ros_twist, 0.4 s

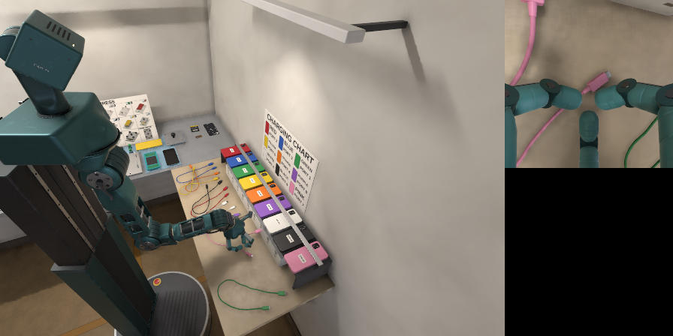R 468 55 38, 41 -22 -89, -4 -97 22, 15, tips 0 -16 136, 13 8 136, -14 8 136. Base. Camera 445 -523 1016, 5 74 -67, 100 -4 3

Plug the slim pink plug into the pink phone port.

twist: {linear: {x: -0.005, y: -0.010, z: -0.008}, angular: {x: -0.01, y: 0.03, z: -0.17}}
gripper: {position: 0.016}
thumb: {thumb_x: 0.000, thumb_y: 0.000, thumb_z: 0.000}
index: {index_x: 0.000, index_y: 0.000, index_z: 0.000}
middle: {middle_x: 0.000, middle_y: 0.000, middle_z: 0.000}
cmd_vel: {linear: {x: 0.000, y: 0.000}, angular: {z: 0.000}}
